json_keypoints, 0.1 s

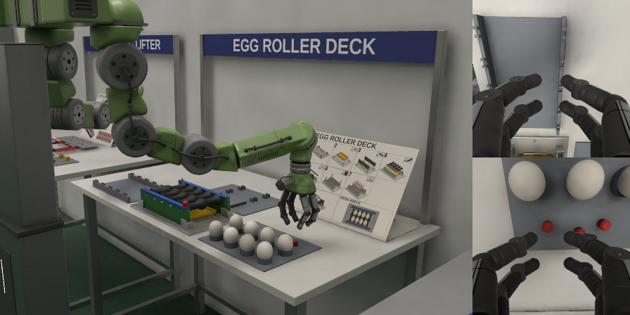R 529 -390 924, -1 1 -100, 4 100 1, 30, tips 18 -23 146, 18 23 146, -18 23 146, -18 -23 146. L 517 473 989, 0 0 -100, 100 -5 0, 22, tips 18 18 147, 18 -19 147, -18 -19 147, -18 19 146. Base. Camera -535 -1260 1434, 67 71 -23, 73 -68 0
{"right": {"points": [529.7, -391.6, 1044.3, 527.9, -415.4, 924.1, 529.7, -365.1, 924.6], "thumb": [18.4, -23.4, 146.4], "index": [18.4, 22.9, 146.2], "middle": [-18.4, 23.5, 146.3], "ring": [-18.4, -23.3, 146.3]}, "left": {"points": [517.8, 472.8, 1109.1, 538.3, 472.0, 989.0, 496.6, 474.1, 989.1], "thumb": [18.0, 18.4, 146.6], "index": [18.4, -19.3, 146.8], "middle": [-18.4, -18.6, 146.7], "ring": [-18.4, 18.7, 146.5]}, "base": [0.0, 0.0, 0.000]}

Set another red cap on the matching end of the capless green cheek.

{"right": {"points": [531.8, -397.0, 1026.9, 531.3, -422.0, 906.9, 533.1, -371.4, 907.0], "thumb": [18.4, -23.6, 146.4], "index": [18.4, 22.2, 146.1], "middle": [-18.4, 23.6, 146.3], "ring": [-18.4, -23.4, 146.2]}, "left": {"points": [517.8, 472.6, 1109.1, 538.3, 471.9, 989.0, 496.7, 473.9, 989.1], "thumb": [18.1, 18.7, 146.7], "index": [18.4, -19.4, 146.7], "middle": [-18.4, -18.5, 146.7], "ring": [-18.4, 18.4, 146.4]}, "base": [0.1, 0.2, 0.000]}
